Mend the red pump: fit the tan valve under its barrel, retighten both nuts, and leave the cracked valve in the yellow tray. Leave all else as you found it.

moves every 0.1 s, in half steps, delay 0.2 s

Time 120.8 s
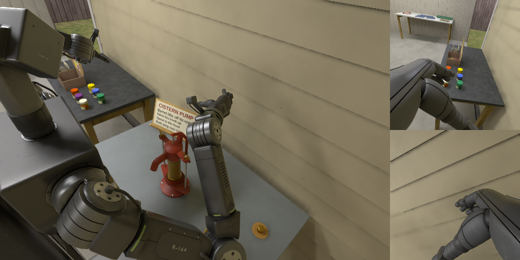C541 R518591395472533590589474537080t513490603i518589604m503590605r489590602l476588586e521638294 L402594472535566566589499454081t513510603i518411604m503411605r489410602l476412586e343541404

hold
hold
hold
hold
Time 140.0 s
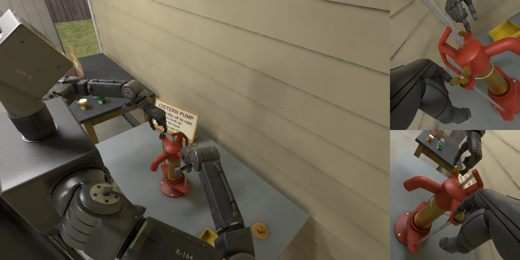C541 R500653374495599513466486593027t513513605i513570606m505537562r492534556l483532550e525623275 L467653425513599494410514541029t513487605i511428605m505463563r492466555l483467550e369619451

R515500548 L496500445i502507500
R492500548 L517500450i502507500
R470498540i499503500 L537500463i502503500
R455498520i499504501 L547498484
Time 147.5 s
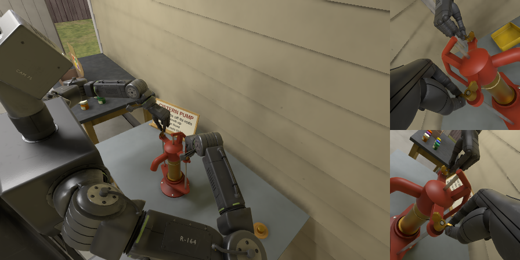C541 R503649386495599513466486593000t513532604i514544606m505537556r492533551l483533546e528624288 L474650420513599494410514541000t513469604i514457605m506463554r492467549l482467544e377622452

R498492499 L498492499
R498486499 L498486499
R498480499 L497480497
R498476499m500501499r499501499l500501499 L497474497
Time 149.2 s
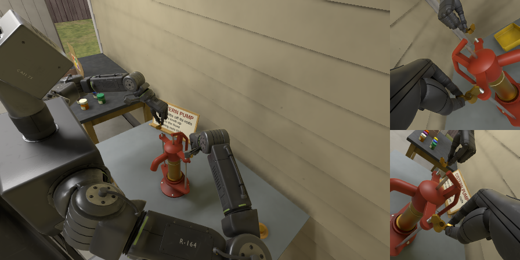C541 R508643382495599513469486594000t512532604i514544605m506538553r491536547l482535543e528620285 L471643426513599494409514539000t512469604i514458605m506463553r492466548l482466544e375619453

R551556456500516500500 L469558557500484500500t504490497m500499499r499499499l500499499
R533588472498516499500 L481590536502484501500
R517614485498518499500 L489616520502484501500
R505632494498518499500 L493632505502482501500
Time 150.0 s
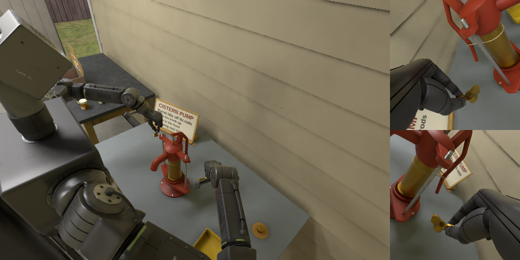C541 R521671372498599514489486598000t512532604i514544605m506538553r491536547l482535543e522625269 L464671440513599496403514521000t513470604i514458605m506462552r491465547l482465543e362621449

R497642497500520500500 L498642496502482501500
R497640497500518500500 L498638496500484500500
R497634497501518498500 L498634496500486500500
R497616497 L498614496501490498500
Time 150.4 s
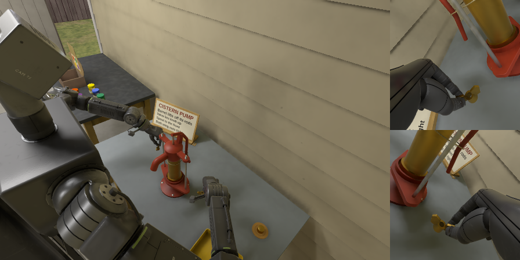C541 R520698372499599514500486599000t512532604i514544605m506538553r491536547l482535543e517637271 L464698440514599498401514510000t513470604i514458605m506462552r491465547l482465543e365633445

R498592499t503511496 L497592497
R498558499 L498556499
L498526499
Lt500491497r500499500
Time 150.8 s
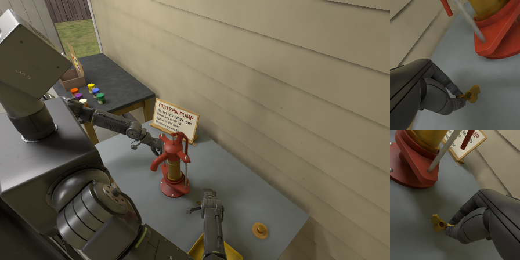C541 R520714372500599514505486599000t512532604i514544605m506538553r491536547l482535543e513644274 L464714440514599499401514506000t513470604i514458605m506462552r491465547l482465543e368640441

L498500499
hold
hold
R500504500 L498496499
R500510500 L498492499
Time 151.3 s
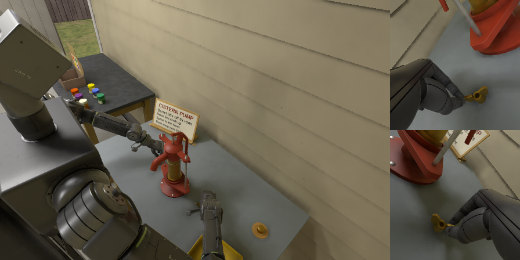C541 R520716372501599514505486599000t513532604i514544605m506538553r491536547l482535543e512646275 L464716440514599499401514506000t513468604i515461604m506462552r491464547l482465543e369642440

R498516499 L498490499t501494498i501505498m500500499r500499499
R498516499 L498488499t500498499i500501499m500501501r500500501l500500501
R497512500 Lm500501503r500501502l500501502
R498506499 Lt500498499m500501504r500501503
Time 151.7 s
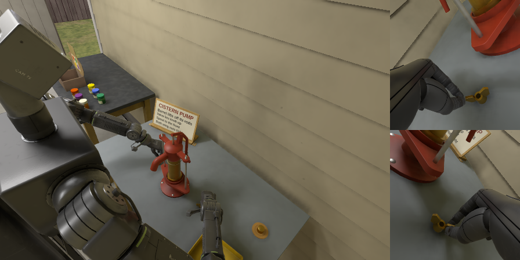C541 R520719372501599514505486599000t513532604i514544605m506538553r491536547l482535543e512647276 L464715440514599499401514506000t513468604i515460605m506462552r491464547l482465543e368641441

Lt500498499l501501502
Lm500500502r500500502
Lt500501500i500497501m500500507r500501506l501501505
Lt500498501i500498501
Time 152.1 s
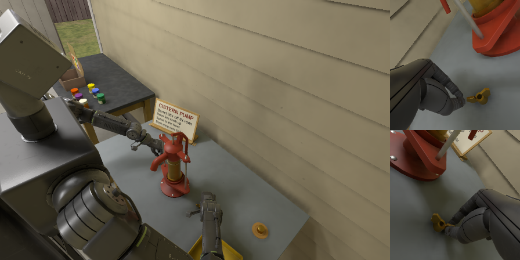C541 R520719372501599514505486599000t513532604i514544605m506538553r491536547l482535543e511647276 L464715440514599499401514506000t513469604i514459604m506463556r491465550l482466545e368641441

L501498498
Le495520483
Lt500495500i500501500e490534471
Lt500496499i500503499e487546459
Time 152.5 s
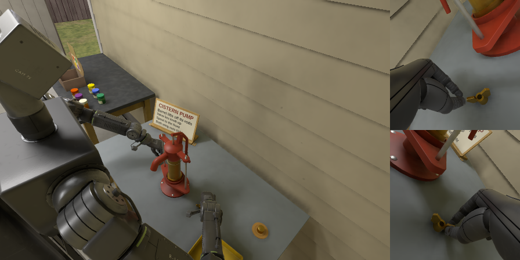C541 R520719372501599514505486599000t513532604i514544605m506538553r491536547l482535543e511647276 L464714440514599499401514506000t513468605i514456605m506463562r492466555l482467550e368642440

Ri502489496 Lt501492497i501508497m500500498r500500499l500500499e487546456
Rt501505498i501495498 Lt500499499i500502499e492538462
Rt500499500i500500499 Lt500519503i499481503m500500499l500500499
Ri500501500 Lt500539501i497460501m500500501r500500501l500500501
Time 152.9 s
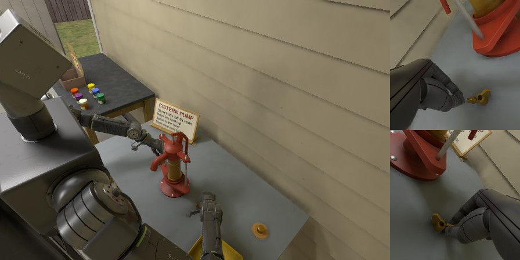C541 R520719372501599514505486599000t513532604i514544606m506538553r491536547l482535543e511647276 L464714440514599499401514506000t512466604i514457605m506463562r492466555l482467549e366647435

Rt500499500i499502500 L498498499t500542498i499456498
Rt500498500i499502500
Rt500497500i499503500
R498498499t500491500i499510500m500500502r500500501l500499501
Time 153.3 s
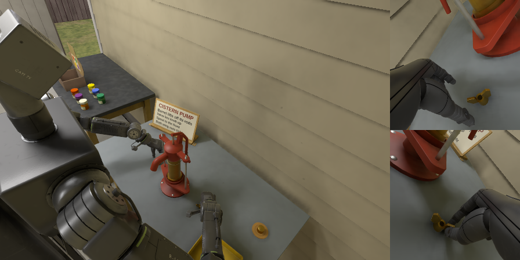C541 R520719372501599514505486599000t512530604i514546605m506538553r491536547l482535543e511647276 L464714440514599499401514506054t512506605i512415605m506463562r492466555l482467550e366650432

Rt500486500i499515500m500499506r500498505l501498504
Rt500482500i499518500m500499504r500499504l500499503
Rt501481500i500519500m500499506r500498504l501499505
Rt500481500i500519500m500500505r500498503l500499503
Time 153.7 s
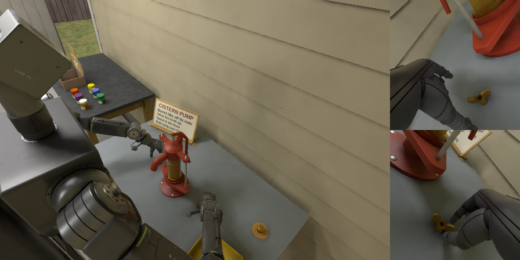C541 R520719372501599514505486599018t512517604i513560606m506537557r491534550l482534545e511647276 L464714440514599499401514506061t512510603i513411604m506463562r492466555l482467550e365650432

Rt500481500i500519500l500499503
Rt500483499i500517498r500500502l500499502
hold
hold
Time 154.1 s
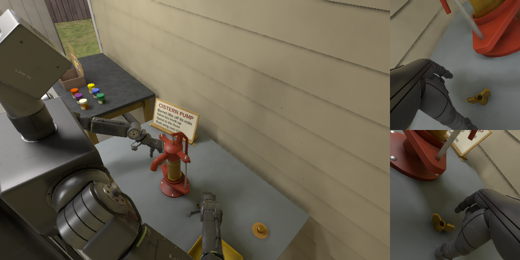C541 R520719372501599514505486599053t512494605i512584605m506537562r492533553l482533549e511647276 L464714440514599499401514506061t512511603i513411604m506463562r492466555l482467550e365650432

Rr500501501
hold
Rr500500501
Rr500500501
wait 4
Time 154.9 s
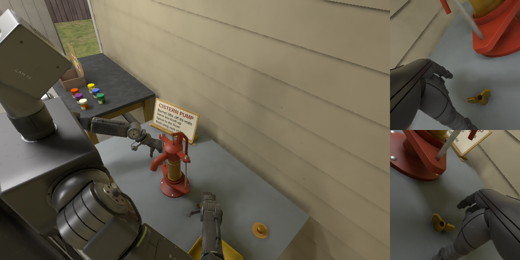C541 R520719372501599514505486599060t513489603i512588604m506537562r492534555l482532550e511647276 L464714440514599499401514506061t512511603i513411604m506463562r492466555l482467550e365650432

hold
R498498499
L498498499
R498488499 L498490499
R498476499 L498478499
R498460499 L498462499
R498444499e513476487 L498450499
R498442496502506501500e508480481 L495442491495496496500
R496448492505518504500e496490473 L486440479488490490500
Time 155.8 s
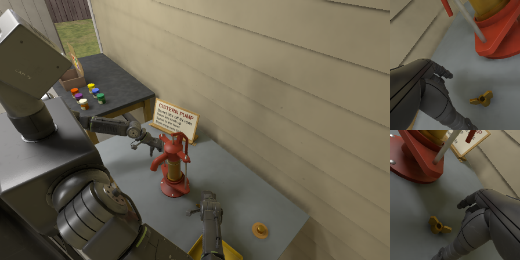C541 R520716372500599514505486599060t513489603i512588604m506537562r492534555l482532550e512646275 L464711440514599499401514506061t512511603i513411604m506463562r492466555l482467550e365649433

R494460488508530509500e479506465 L477450461475484480500
R496466486511538512500e465520464 L469462446466478472500
R494474485513542513500e455528464 L463472437460474467500
R495478483514544514500 L463478431456470465500
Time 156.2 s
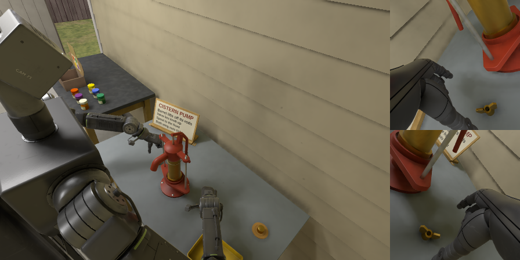C541 R520707371499599517517483597060t513489603i512589604m506537562r492534555l482532550e510645269 L462701436521597492402521499061t512511603i513411604m506463562r492466555l482467550e357645433

R495482483516546513500 L463480431455470464500
R495482483516546513500 L467482432456470462500
R494484482514548511500 L471484438456470462500
R494484482513548513500 L478486441456470462500
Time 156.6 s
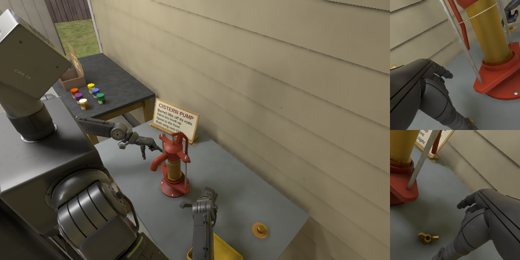C541 R519703369497597524539479590060t513489603i512589604m506537562r492534555l482532550e504649265 L457698426539589476409535479061t512511603i513411604m506463562r492466555l482467550e348644427

R494484482513548513500 L486486445456468465500
R495484483514546514500 L492486447461464466500
R495484483516546513500 L498488452465458470500
R494484482516546513500 L502488453469454472500e481560374
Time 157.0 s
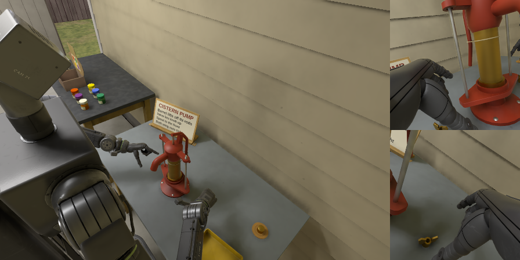C541 R518700366497594534566476571060t513489603i512589604m506537562r492534555l482532550e489657261 L454694415564568465426545451061t512511603i513411604m506463562r492466555l482467550e341645419

R492484481514546511500 L507488457469450475500e491560362
R492486481513546513500 L511488460469448475500e504554362
R494486482513546513500 L516490464469448475500e517548365
R494484485513546513500 L520490465470450476500e529542372
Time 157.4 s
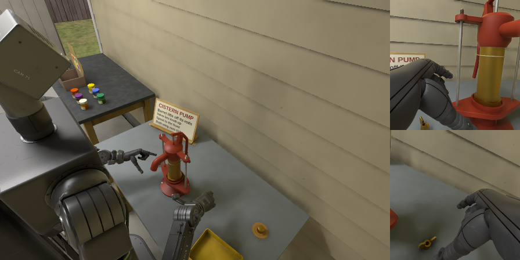C541 R518698364500591541582477552060t513489603i512589604m506537562r492534555l482532550e478662261 L455692408581552471446544428061t512511603i513411604m506463562r492466555l482467550e339653403

R494484485513548513500 L523490465470450476500
R494484485513548513500 L525490466470450476500
R493486484514546514500e421522537 L528490466470450473500
R491486485514546514500e426518538 L529488467470450473500e561528415
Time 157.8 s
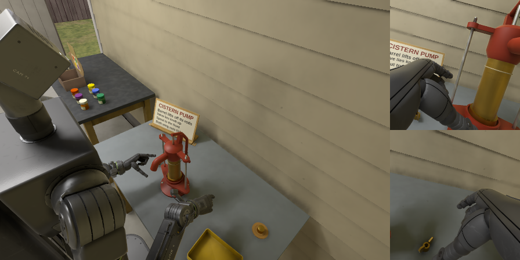C541 R517695361504588548594481527060t513489603i512589604m506537562r492534555l482532550e464667264 L459689403593536490476535410061t512511603i513411604m506463562r492466555l482467550e342660381

R493488489512536510500 L531488468470450473500e566528438
R497492495506522505500 L531488468470450476500e569526456
L537490473472452477500e579528466
L545492480474458479500e587528472
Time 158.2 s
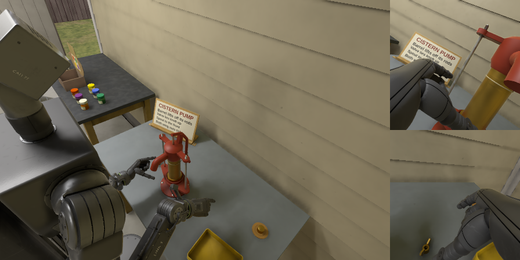C541 R516693359510584553599488500060t513489603i512589604m506537562r492534555l482532550e452670270 L463687398597521513509520402061t512511603i513411604m506463562r492466555l482467550e352665365

L541494487480470484500e572522481
L526496493489482491500e544512490
hold
hold
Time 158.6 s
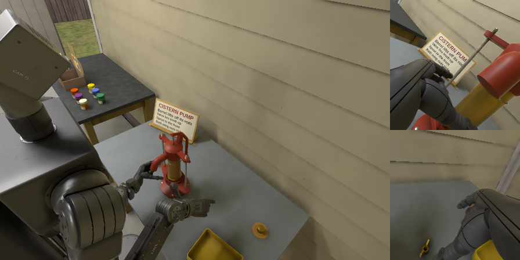C541 R516692359512584553599488496060t513489603i512589604m506537562r492534555l482532550e450670271 L470685395593513534534502406061t512511603i513411604m506463562r492466555l482467550e365669360

hold
hold
hold
L500500500
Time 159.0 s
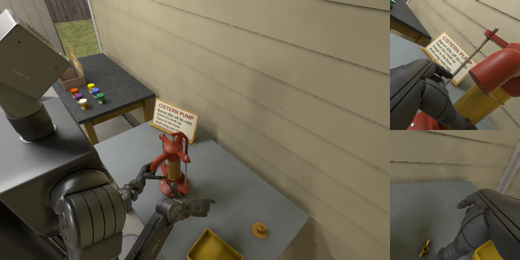C541 R516692359512584553599488496060t513489603i512589604m506537562r492534555l482532550e450670271 L471685395592512537538500407061t512511603i513411604m506463562r492466555l482467550e368670360

R499500502 L500500503
hold
hold
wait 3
Li501500500m499500507r500501502
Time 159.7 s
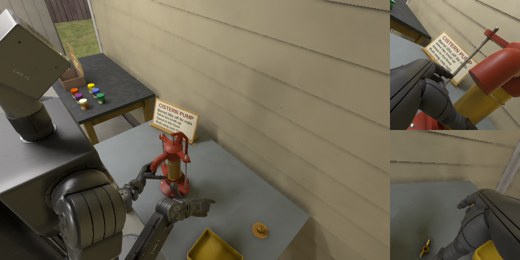C541 R516692359512584553599488496060t513489603i512589604m506537562r492534555l482532550e450670272 L471685395592512537538500407061t512511603i513411604m506463562r492466555l482467550e368670360

Li503500500m498492525r500500518l501502509
Li504500500m498468540r498482540l500496528
Li504500500m498450535r497455544l497471540
Lm500460519r497451530l492448528
Lm501476503r500460509
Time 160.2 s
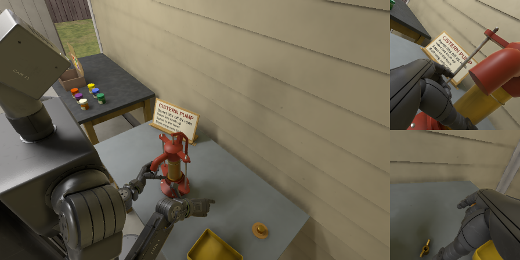C541 R516692359512584553599488496060t513489603i512589604m506537562r492534555l482532550e450670272 L471685395592512537538500407073t512511603i516411604m503438602r490453594l482464577e368670360

Lm500489499r501480499l498472497
Lm500493500r501490498l501489496
hold
Ri502501500m499500505 Ll500497499
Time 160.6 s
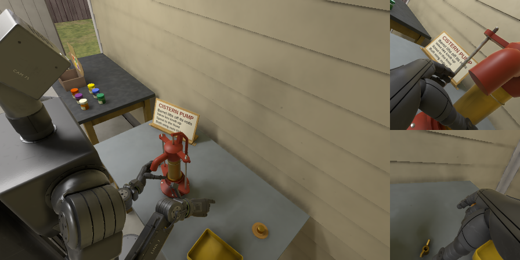C541 R516692359512584553599488496060t513489603i512589604m506537562r492534555l482532550e450670272 L471685395592512537538500407081t512511603i518411604m503413605r490413603l476418588e368670360

Ri504501500m499505521 Ll500498499
Ri506500500m499527538 Ll500498499
Ri506500500m501548537 Ll500499499
Ri502499501m503543524
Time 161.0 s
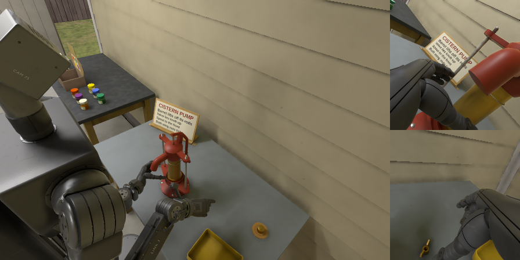C541 R516692359512584553599488496061t513489603i515590604m503537575r492534555l482532550e450670272 L471685395592512537538500407081t512511603i518411604m503410605r490410602l477413587e368670360

Ri501499501m500532506
Rm499514500
hold
hold
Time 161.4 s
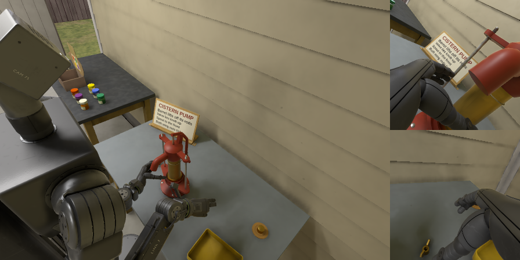C541 R516692359512584553599488496080t513489603i520590604m506587606r492534555l482532550e450670272 L471685395592512537538500407081t512511603i518411604m503410605r490410602l477415587e368670360

Rt500502501 L503500503t500496502i500502501m500504500r500502500l499499500
Rt500511502i500494501m500494500 L522500510i500504502r500504500l499500500e521512522
Rt500517501i500489501m500488500 L545500518m500504500e542520531
Rt500514501i500488501 L562500525i500502501e559520529
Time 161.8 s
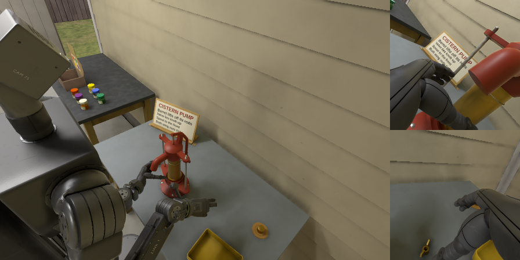C541 R516692359512584553599488496080t513492604i520588605m505588606r492534555l482532550e450670272 L472685395592512537538500407081t512508604i518412605m503413605r490412602l477414587e369670361

Rt500510500i500489500m500489500 L570498528
Ri500489500m500489500 L567498526
Ri500501500m501500500 L558498524e556512522
Rt501515498i500497500m500495499r500500499l501501499 L548500521e548510533
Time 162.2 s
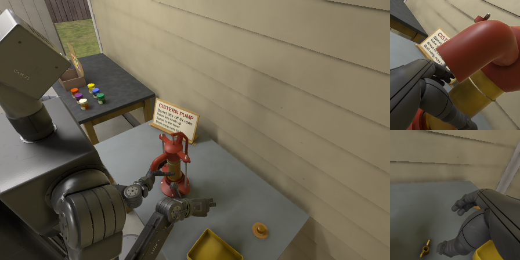C541 R516692359512584553599488496056t513506605i520574606m505576606r492534555l482532550e450670272 L482685399592512538538501407079t512507604i518415605m504415605r490414602l476415587e376673364

R499498502t500501500m500497500r500501500l501500500 L537500517e539508531
Rt500501500i500498500r500500501 L524498512
Ri500496499m500497500r500500501l500500501
Ri500497500 L503498500
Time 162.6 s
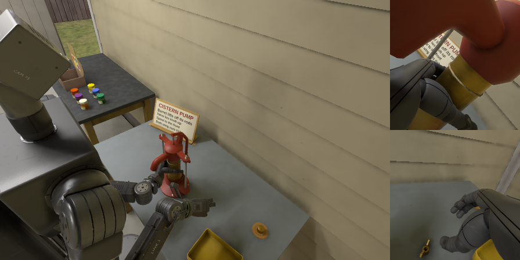C541 R516692359512584553599488496045t513513605i520570606m505569605r492534555l482533550e450671272 L491685403592512538538500407080t512507604i518414605m504415605r490414602l476415587e386675369

Li500501500
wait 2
Lt500495500i500498500m500504500r500505500l500501500
hold
Lm500504500r500505500
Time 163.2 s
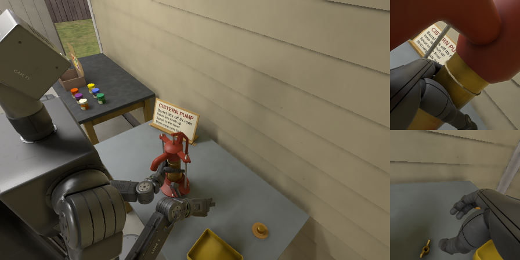C541 R516692359512584553599488496044t513511605i520567606m505568605r492534556l482533550e450671272 L491685403592512537538500407079t512506604i518415605m504415605r490414602l476415587e387675369

Lt500496500m500505500r500505500l500503502
Lt500496500r500505500l501508504
Lt500495500m500505500r500505500l501513504
Lt500496500m500505500r500505500l500502501
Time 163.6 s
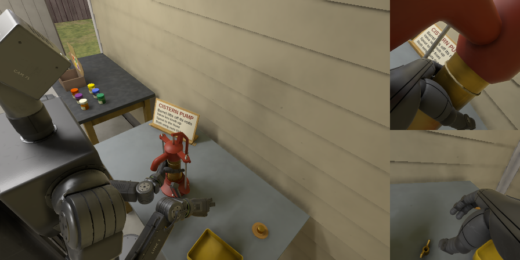C541 R516692359512584553599488496044t513511605i520567606m505568605r492534556l482533550e450671272 L491685403592512537538500407070t512500605i518413605m504421605r490422602l476418589e387675369

Lt500496500m500505500r500505500
Lt500496500m500505500r500505500
Lt500496500m500505500r500505500
Lt500496500m500505500r500505500l500499500
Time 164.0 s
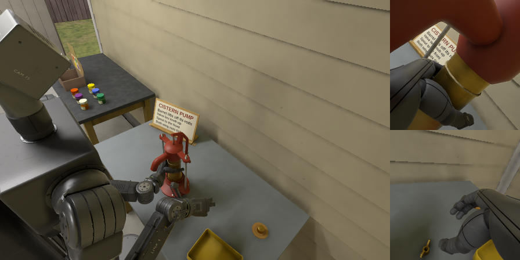C541 R516692359512584553599488496044t513511605i520567606m505568605r492534556l482533550e450671272 L491685403592512537538500407063t512495605i518413605m504426605r490427602l476420590e387675369

Lt500496500m500505500r500505500
Lt500496500m500505500r500505500
Lt500496500m500505500r500505500
Lt500501500m500505500r500505500
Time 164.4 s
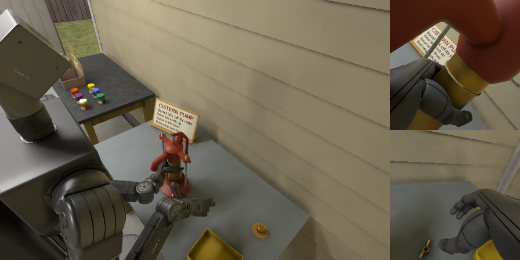C541 R516692359512584553599488496044t513511605i520567606m505568605r492534556l482533550e450671272 L491685403592512537538500407055t512491605i518413605m504433606r490434602l476420590e387675369

Lm500505500r500499500
Lm500505500r500499500
Lm500505500
Lm500506500
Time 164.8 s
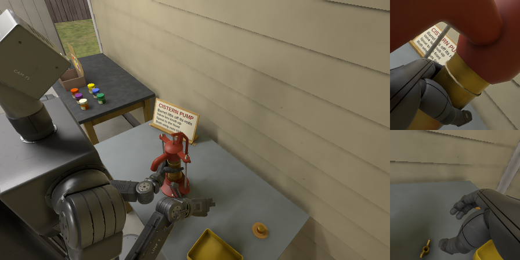C541 R516692359512584553599488496044t513511605i520567606m505568605r492534556l482533550e450671272 L491685403592512537538501407053t512491605i518413605m504438606r490435602l476420590e387675369

Lt501483498i500510502m500505498r500498500l500501501
Lt503465491i499520503m500508496l500502501
Lt505454481i499528502m500512494r500499500l500503501
Lt504461484m500515494r500504499l500504501
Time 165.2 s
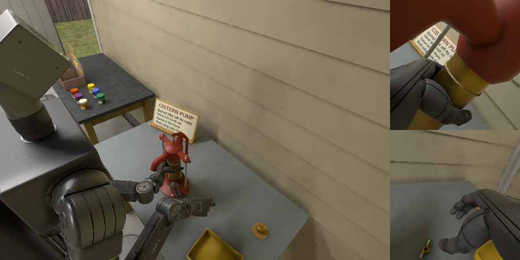C541 R516692359512584553599488496044t513511605i520567606m505568605r492534556l482533550e450671272 L491685403592512537538501407045t513487604i518418606m504441606r490433602l476420590e387675369

Lt504463484i500521498m500519493r500507499l500505502
Ll500510503
Lt503462484i500517499r500506499
Li500508500
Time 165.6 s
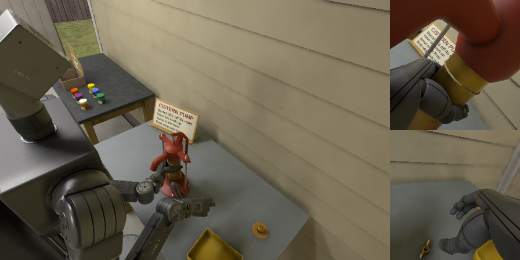C541 R516692359512584553599488496044t513511605i520567606m505568605r492534556l482533550e450671272 L491685403592512537538501407033t513481603i517430607m503442605r490435602l476422590e387675369

hold
hold
Lt503461483i501510500l501506502
hold
L496500499
Lt503462484l501505502
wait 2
L496486499
L496472499
L497460500
